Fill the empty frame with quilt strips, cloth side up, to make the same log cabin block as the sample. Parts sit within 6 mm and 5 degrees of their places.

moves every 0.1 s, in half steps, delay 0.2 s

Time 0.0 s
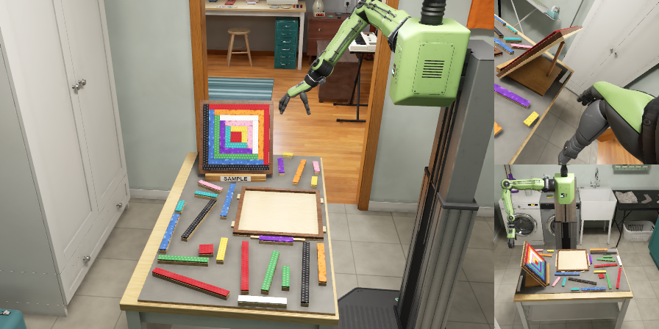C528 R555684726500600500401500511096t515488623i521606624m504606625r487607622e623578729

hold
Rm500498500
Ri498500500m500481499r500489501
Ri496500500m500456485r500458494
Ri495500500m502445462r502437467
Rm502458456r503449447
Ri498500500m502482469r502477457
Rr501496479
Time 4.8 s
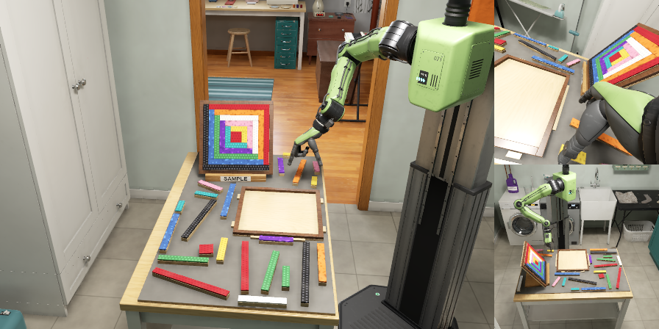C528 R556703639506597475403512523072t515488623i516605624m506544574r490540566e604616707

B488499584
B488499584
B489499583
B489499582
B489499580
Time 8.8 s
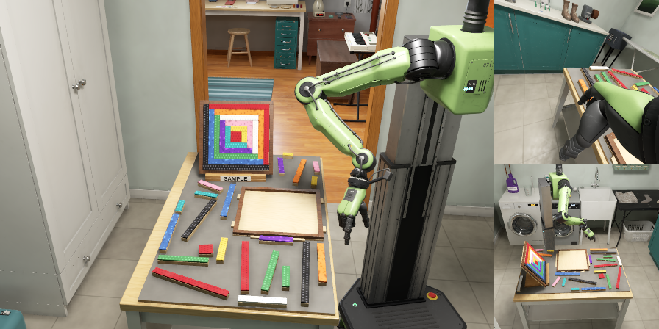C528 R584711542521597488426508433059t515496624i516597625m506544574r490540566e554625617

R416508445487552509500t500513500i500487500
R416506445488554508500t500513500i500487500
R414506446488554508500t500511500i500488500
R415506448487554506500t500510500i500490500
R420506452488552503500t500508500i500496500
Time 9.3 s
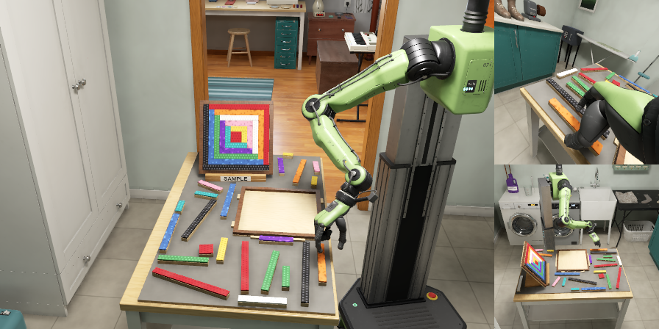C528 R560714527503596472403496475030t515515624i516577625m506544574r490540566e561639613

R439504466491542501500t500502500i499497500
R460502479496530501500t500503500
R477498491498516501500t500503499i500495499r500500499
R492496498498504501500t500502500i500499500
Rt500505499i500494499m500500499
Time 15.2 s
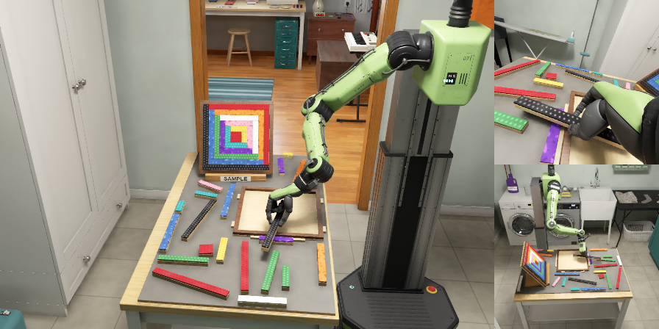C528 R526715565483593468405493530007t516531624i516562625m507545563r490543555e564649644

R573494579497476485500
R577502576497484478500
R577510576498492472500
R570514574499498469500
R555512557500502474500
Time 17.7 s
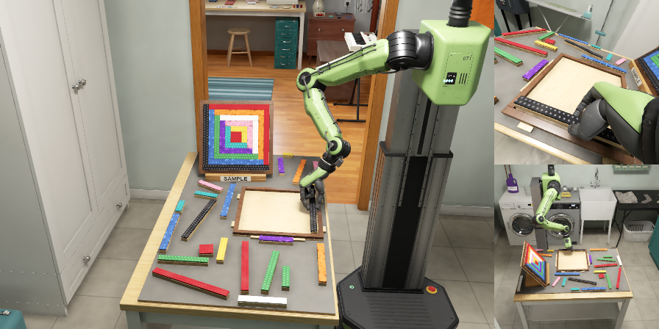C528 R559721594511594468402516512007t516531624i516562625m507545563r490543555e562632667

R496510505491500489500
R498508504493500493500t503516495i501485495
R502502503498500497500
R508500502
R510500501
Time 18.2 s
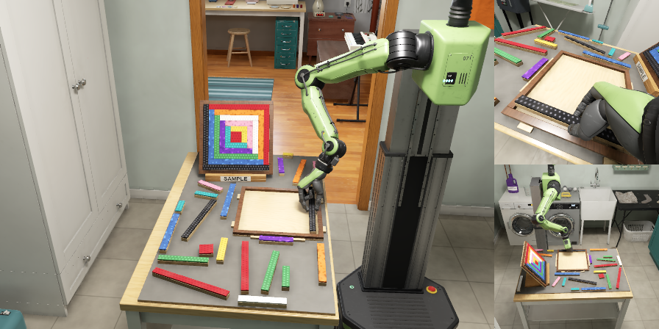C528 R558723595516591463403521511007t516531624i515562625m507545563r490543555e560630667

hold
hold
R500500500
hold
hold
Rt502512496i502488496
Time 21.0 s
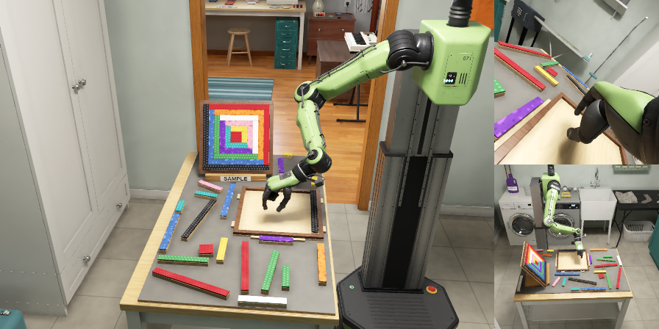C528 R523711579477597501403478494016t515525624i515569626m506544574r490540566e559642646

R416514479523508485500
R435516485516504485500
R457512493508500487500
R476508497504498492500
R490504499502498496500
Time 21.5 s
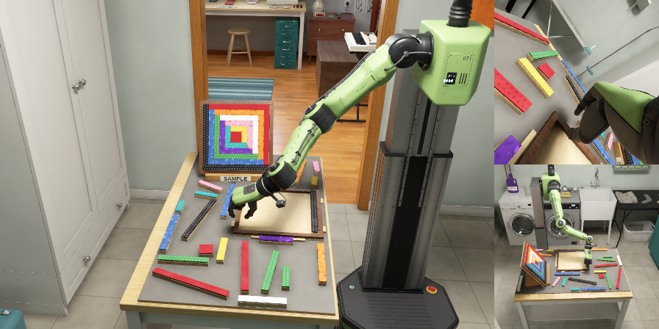C528 R494715571487594532401488497016t515525624i515569626m506544574r490540566e563648617

hold
hold
B501500499
B507500494
R500500500 B518500484
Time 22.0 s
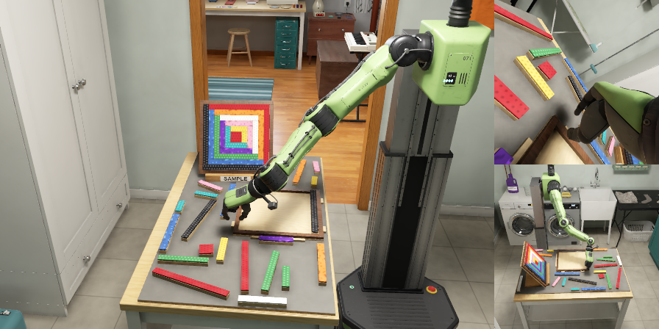C528 R491716570491594534400492496016t515525624i515569626m506544574r490540566e563647611

B531499473
R497504495 B542499463
R498504497 B551498456
R499502498500502500500 B558498449
B561497445
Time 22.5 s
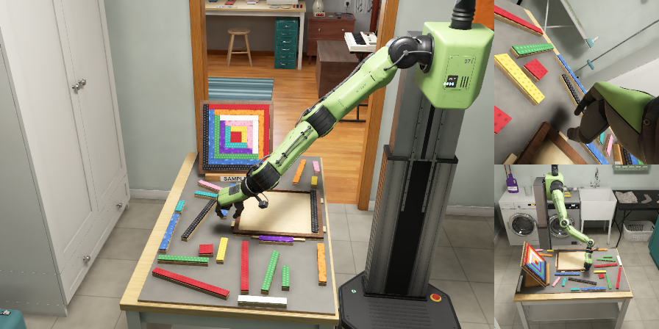C528 R484716573493594534400492504016t515525624i515569626m506544574r490540566e559647608

B562497443
B560497445
B555497450
B548498457
B539499467
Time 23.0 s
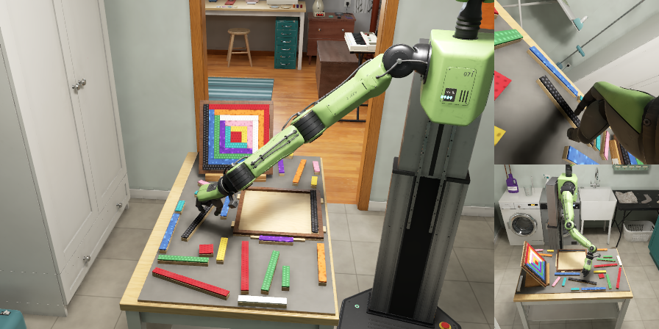C528 R468716580501594535404492525016t515525624i515569626m506544574r490540566e549647598

B527499476
R503496501 B514499486
hold
R504496502
hold
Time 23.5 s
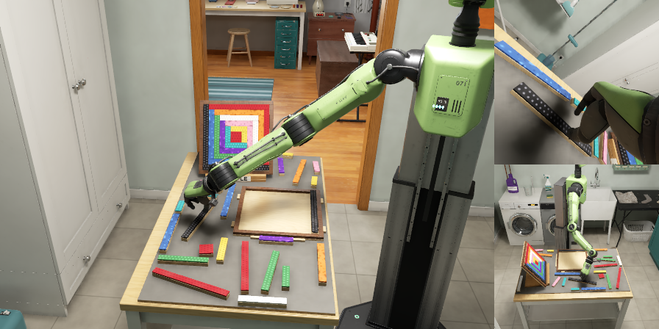C528 R460716585505594535407492536016t515525624i515569626m506544574r490540566e543647594

hold
hold
R498518497500500493500 B500500500
R499532498497500485500
R501532497495498489500
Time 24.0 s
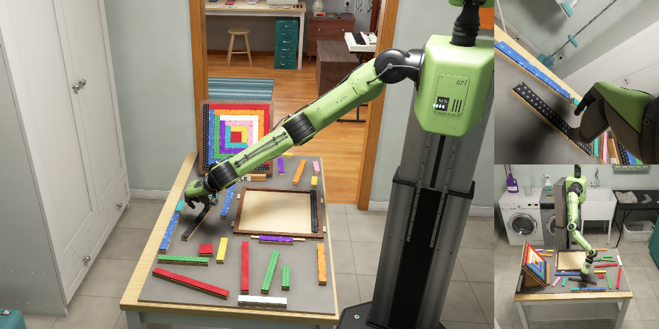C528 R460716585505594535407492536016t515525624i515569626m506544574r490540566e543647594

R501528497493498497500
R502522499
R501516502496500501500
hold
hold
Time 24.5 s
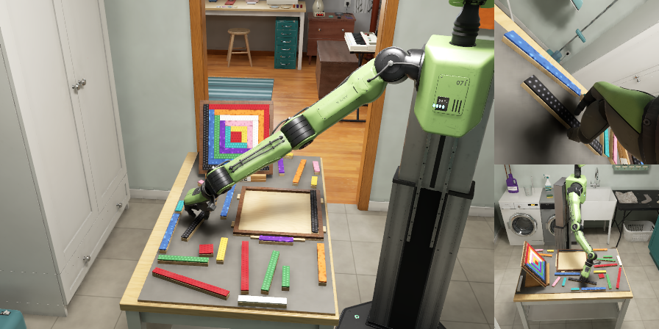C528 R461724584512594531406500535016t515525624i515569626m506544574r490540566e541647586

hold
hold
Rt500504500i499496500
Rt500505500i499495500
Ri500494500
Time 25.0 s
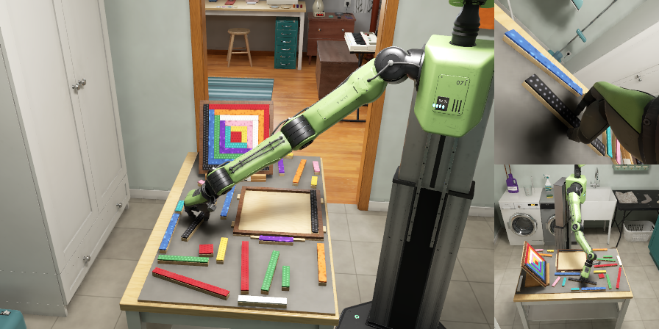C528 R460725585511595530407500535016t515525624i515569626m506544574r490540566e541646585

Rt500504500i501494500
Rt500504500i501494500
Rt500502499i500496499
Rt501509497i501490496m500500498r500500498
Rt501515495i502485494m500500497r500500497
R500498500t502518494i503484494
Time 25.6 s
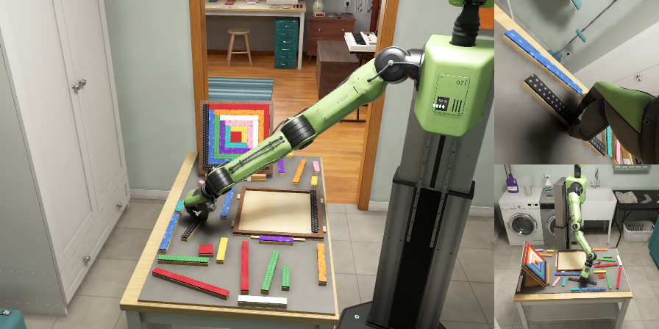C528 R460725585511595530407500535009t515529625i515563626m506544574r490540566e541646585

R502486499502500503500t502518495m500500497r500500497
R499470496506498508500m500500497r500500497
R497456485505482516500t502517495m500500497
R497452471503464519500m500500497r500501497
R507458460502448521500
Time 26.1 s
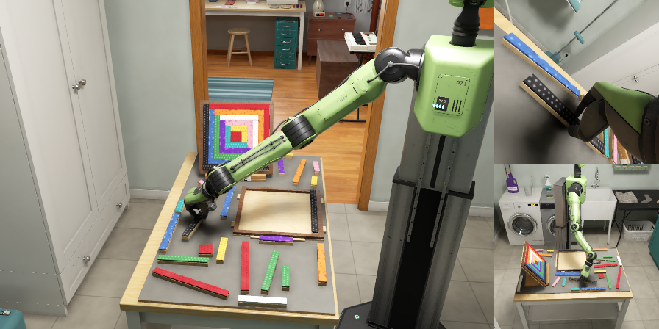C528 R460722584508594532406497535007t515530624i516561625m506544570r490540561e542647589

R515470454499436517500m500500497r500501497
R531484453501430512500
R542494455500428507500m500500497r500501498
R555500456499428503500
R568502458500426500500m500500497r500501499
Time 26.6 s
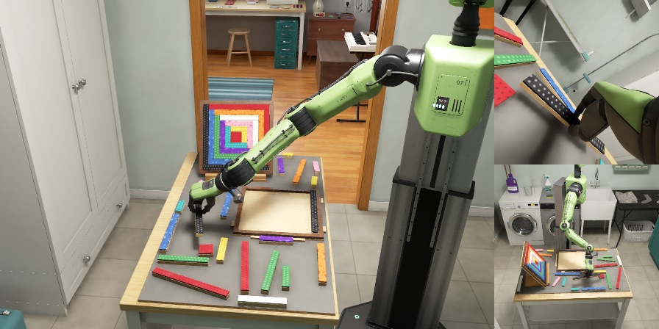C528 R462712574476593529403480485007t515530624i516561625m506544566r490542557e547646613

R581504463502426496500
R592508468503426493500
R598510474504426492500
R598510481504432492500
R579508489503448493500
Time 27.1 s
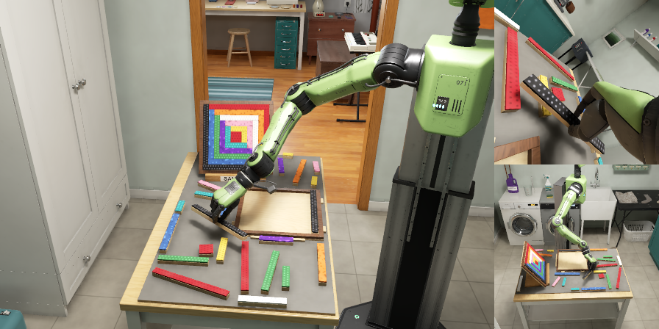C528 R481712562464593509435482426007t515530624i516561625m506544563r490543556e547633630

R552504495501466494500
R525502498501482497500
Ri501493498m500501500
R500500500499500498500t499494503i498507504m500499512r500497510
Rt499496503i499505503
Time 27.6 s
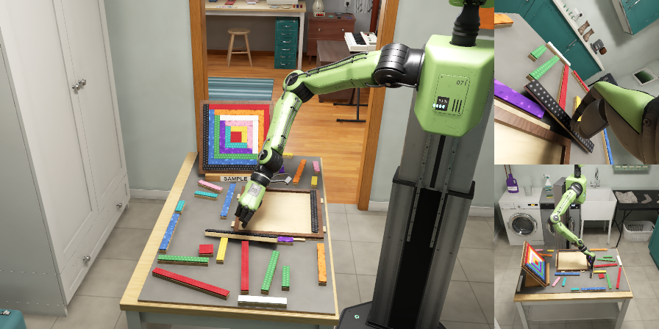C528 R499715559467594497470487405000t516541621i517551622m506544563r490543556e546625634

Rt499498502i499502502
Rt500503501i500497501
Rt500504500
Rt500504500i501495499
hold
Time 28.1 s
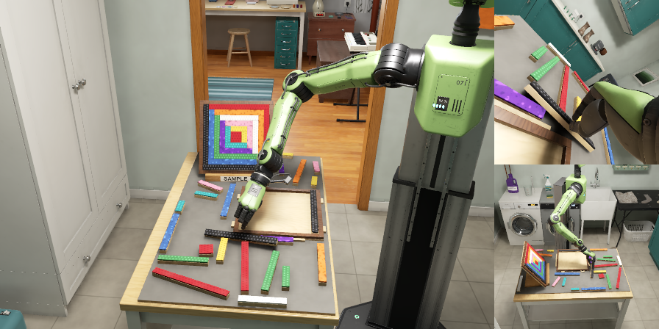C528 R499715559467594497470486406000t515538624i516555626m506543574r490540566e546625634

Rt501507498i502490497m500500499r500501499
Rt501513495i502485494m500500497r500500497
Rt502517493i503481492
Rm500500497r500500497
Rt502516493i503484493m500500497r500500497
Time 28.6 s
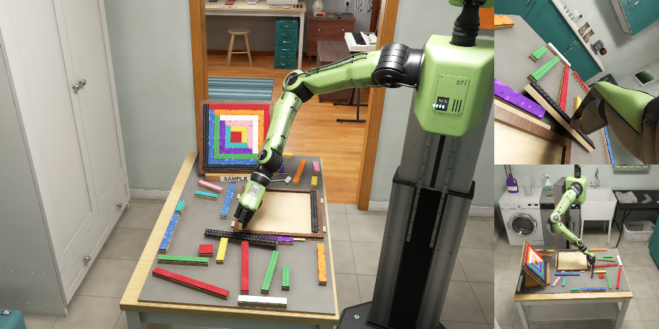C528 R499715559467594497470486406000t515541624i517550625m506543573r490540564e546625634

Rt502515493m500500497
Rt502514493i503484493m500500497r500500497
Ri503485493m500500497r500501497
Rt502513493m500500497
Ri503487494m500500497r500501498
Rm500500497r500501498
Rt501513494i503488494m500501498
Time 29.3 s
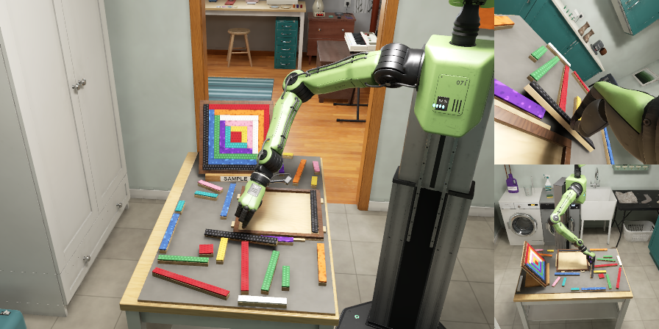C528 R499715559467594497470486406000t515540623i517549625m506544566r490541558e546625634

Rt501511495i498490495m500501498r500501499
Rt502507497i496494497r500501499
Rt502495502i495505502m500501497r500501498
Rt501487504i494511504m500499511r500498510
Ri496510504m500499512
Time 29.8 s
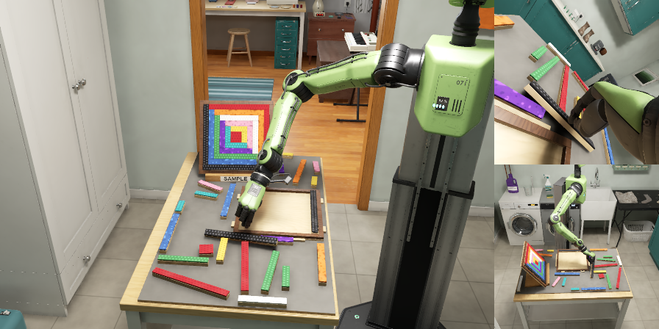C528 R499715559467594497470486406000t512547619i522545623m506545563r490543556e546625634

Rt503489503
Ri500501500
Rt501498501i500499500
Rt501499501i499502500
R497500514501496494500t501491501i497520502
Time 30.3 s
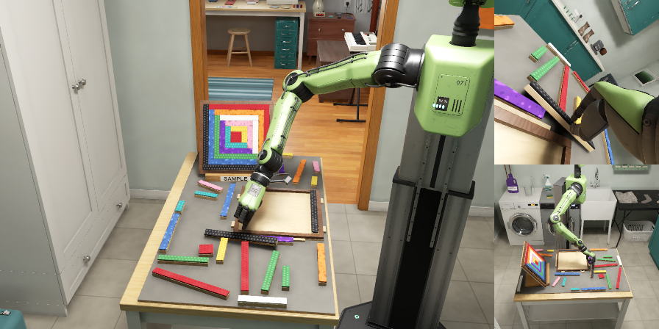C528 R499715559467594497470486406000t513534623i518552626m506544574r490540566e546625634

R495498532504492488500t501489500i498520500
R491498556506490477500
R491498578508490466500t500495500
R493500591510498457500t500499501i499502499
R497498598512508456500
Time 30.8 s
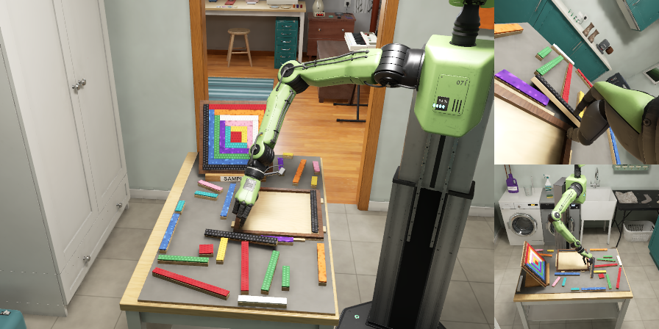C528 R498715568480598498475493404018t515523623i516570626m506544574r490540566e541617633

R500494598513514458500
R502490594514518460500
R504490574512518471500
R503492551508514480500
R503496527505508489500
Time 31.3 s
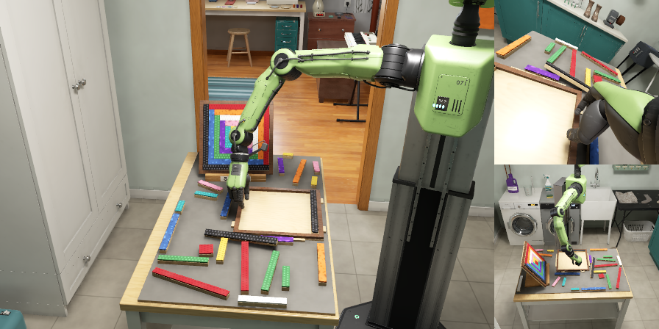C528 R499714592516598507467512406019t515523625i515571626m506544574r490540566e534604627

R501498509
hold
hold
Rt500501500
B504500507
B512500523
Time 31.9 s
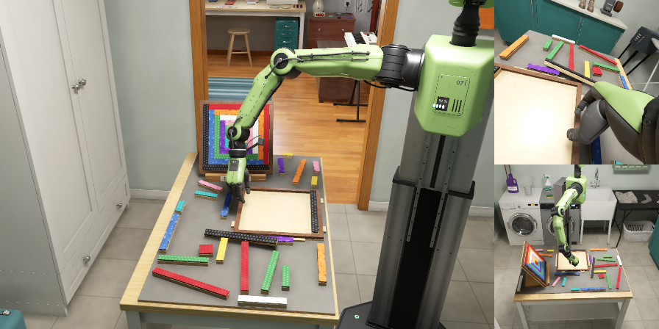C528 R500713600526596510463519409019t515523625i515571626m506544574r490540566e534603626

R499500496 B521501542
R497500488 B527501553
R498500487 B528501554
B524501545
B515501529
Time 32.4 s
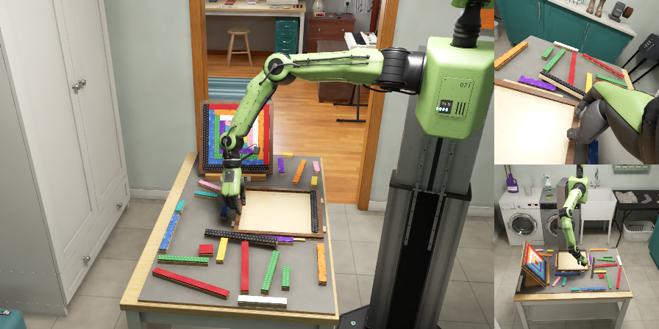C528 R496713576525596512472519406018t515524625i515571626m506544574r490540566e527603606

R505498511
R502498513
hold
hold
hold
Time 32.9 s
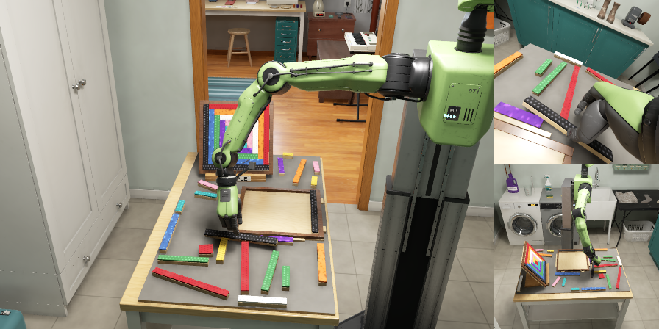C528 R494713555524596515482520404018t515524625i515571626m506544574r490540566e522603587

hold
hold
hold
R501500502
hold
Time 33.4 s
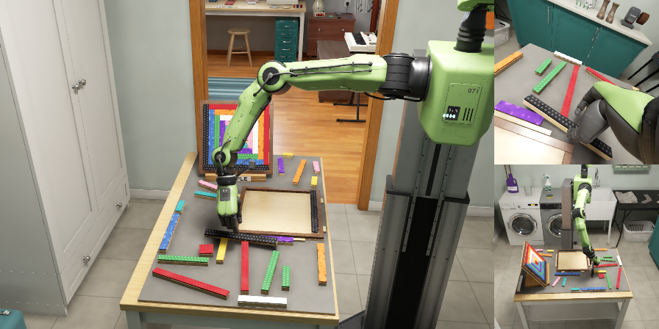C528 R494713555524596515481519404018t515524625i515571626m506544574r490540566e522603588

R501506497502500506500
R503522493505500518500
R506534494509502528500
R507536500512502533500
R508530502513500534500
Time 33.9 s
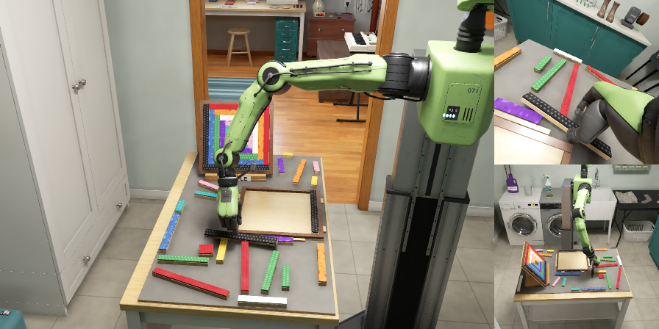C528 R494714555520597516481520404018t515524625i515571626m506544574r490540566e522603588

R510524501511500536500
R507516500509500532500
R504506502505500518500
hold
hold
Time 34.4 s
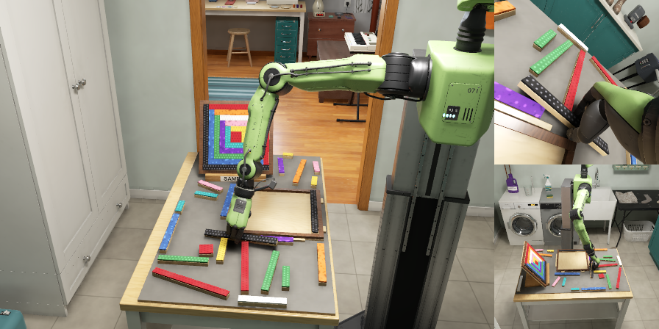C528 R495723555488596527472523407018t515524625i515571626m506544574r490540566e524605592

R499500498t500503500i500496500
Rt500505500i500494500
Rt500505500i500494500
Rt500505500i500494500
Rt500505500i500494500
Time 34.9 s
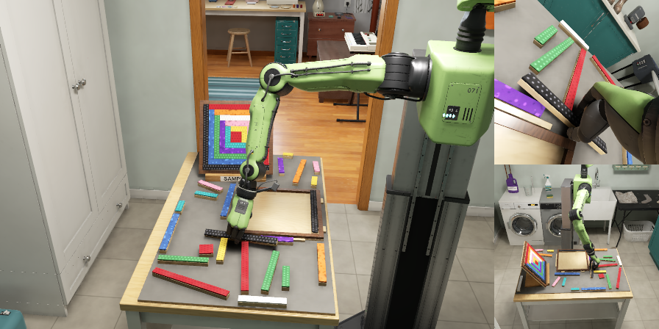C528 R495723555486595527472522407014t515526625i515568626m506544574r490540566e524606593

Rt500502500i500498500
Rt500505498i501493497m500500499r500500499
Rt501512496i502486495m500500497r500500497
Rt502518494i503481493
R502498499504500507500i503483494m500500497r500500497
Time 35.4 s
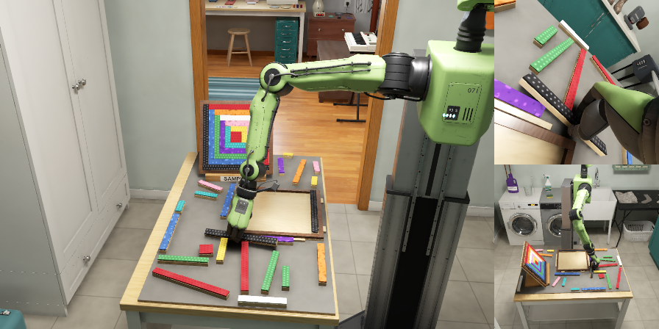C528 R495723555486595527472522407009t515529625i515563626m506544574r490540566e524606593

R505494497510500515500m500500497r500500497
R505488497517500525500m500500497
R507480496519502533500m500500497r500500497
R514476467507502522500
R526476430488498501500m500500497r500501497
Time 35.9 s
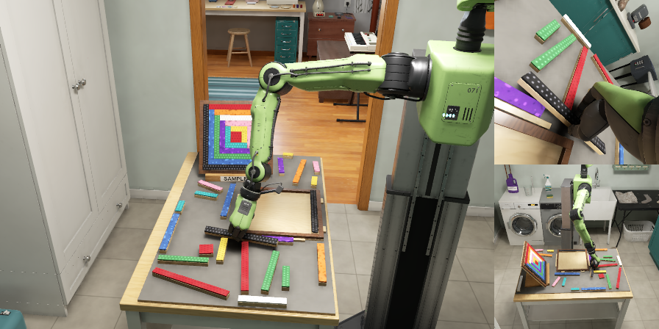C528 R495721555476591534469526408007t515530624i516561625m506544569r490540561e523605591

R536480406476492482500
R545484401471484474500
R559488408470470477500m500500497r500501498
R573490418467458483500
R579494434468452492500
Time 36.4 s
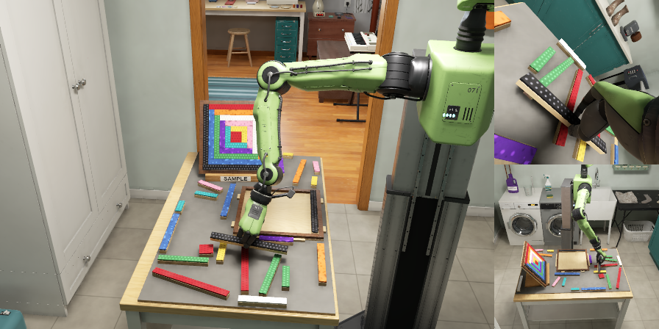C528 R503716536476594523474516405007t515530624i516561625m506544566r490541558e522603587

R576498448468452499500
R561502462473462503500
R541502475481476503500
R520502487489488502500
hold
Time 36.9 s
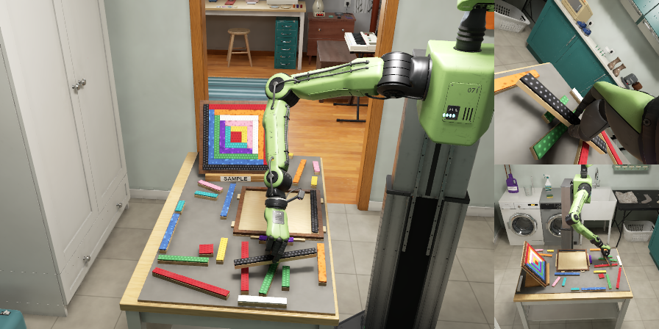C528 R522714518479597487514490402007t515530624i516561625m507544563r490542556e530618599

hold
hold
B497500492
B491500477
B483501461
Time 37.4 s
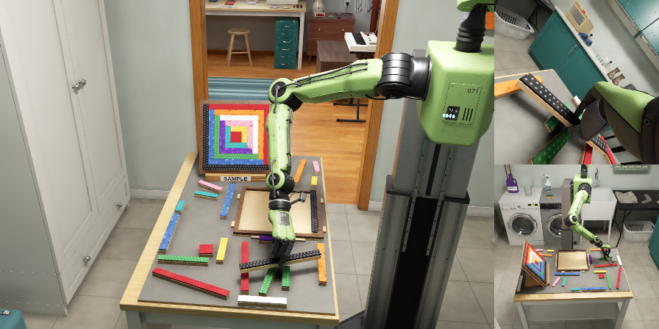C528 R524715516479596481520486403007t515530624i516561625m507544563r490542556e532621600

R501498509 B478501451
B475501447
B475501446
B477501449
B482500459
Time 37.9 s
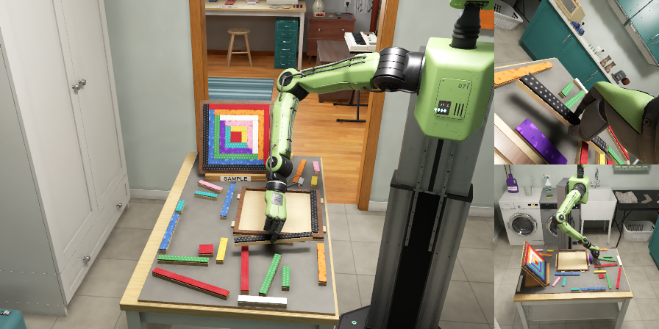C528 R520715547477596485503486401007t515530624i516561625m507544563r490542556e542621628

R501500497 B488500473
hold
R498500494
hold
hold
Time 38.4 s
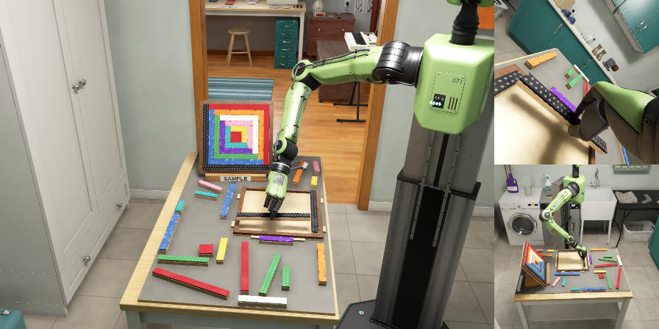C528 R522715573475596488490485402007t515530624i516561625m507544563r490542556e555621650

hold
hold
hold
R501500497i502484495m500501499r500501500
hold
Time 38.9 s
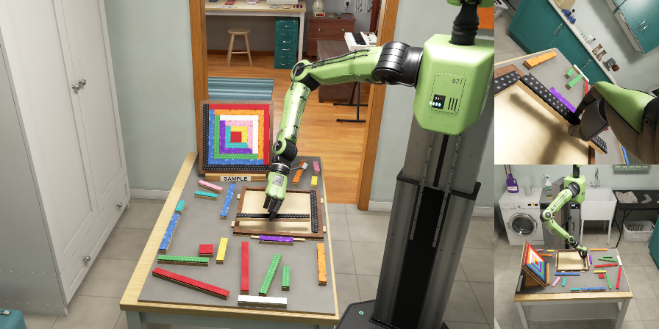C528 R522715572475596489490486402007t515530624i516561625m507544563r490542556e554621650

hold
R500492500503500501500
R499486496507500500500
R501488494507500500500
R499492496506500498500
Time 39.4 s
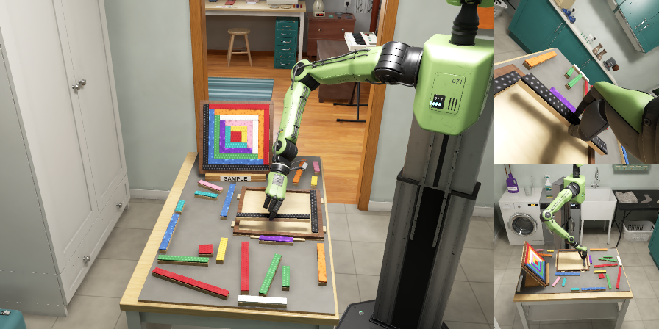C528 R522714572474596490490487401008t515530624i515562626m507545562r490543556e554620650

R499494498
hold
hold
R502502499
R502510499e500510500
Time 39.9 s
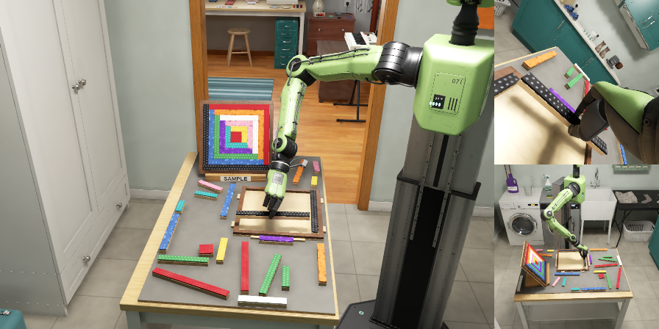C528 R521712571475597494490491401008t515530624i515562626m507545562r490543556e550616648

R502516499e500516500
R500514500e500514500
hold
hold
hold
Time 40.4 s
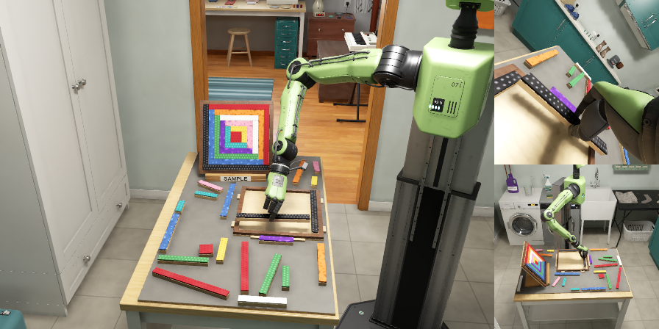C528 R522715571475597494490491401008t515530624i515562626m507545562r490543556e550619648

hold
R497512499491500504500
R494526499483502507500
R498528501483502507500
R504522502489500505500
R516514499
